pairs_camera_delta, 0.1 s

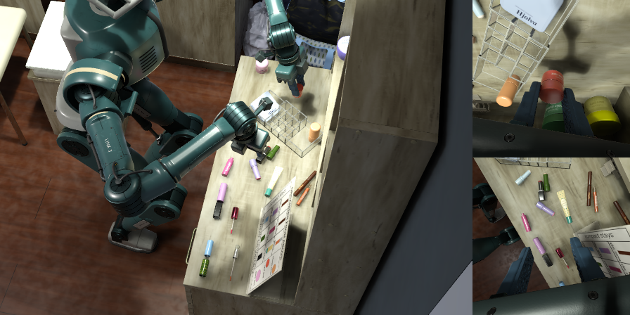R 33 -26 1723, 12 30 95, 88 40 -24, 50. L 183 -207 2003, 27 60 75, 44 -77 45, 30. Base. Camera 1722, 1 -52 -86

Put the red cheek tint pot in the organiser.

R: position x=+0 y=+0 z=+0 | L: position x=+10 y=+43 z=-39 rotation rx=-0.7 ry=+6.0 rz=+9.2 grip=-12 | base forward=+0 left=+0 turn_left=+0.0
